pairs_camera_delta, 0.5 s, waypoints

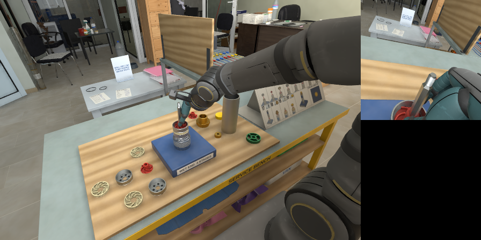R 2 1 615, -36 77 53, 5 -55 83, 9, tips 13 22 105, 14 50 106, 6 38 52. Base. Camera 1273, -7 -83 -56

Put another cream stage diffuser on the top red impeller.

position x=-13 y=-68 z=-45 rotation rx=+0.2 ry=+0.1 rz=+0.1 grip=+33 thumb thumb_x=+0 thumb_y=-23 thumb_z=+0 index index_x=-1 index_y=+27 index_z=+0 middle middle_x=-1 middle_y=-2 middle_z=+9 | base forward=+0 left=+0 turn_left=+0.0
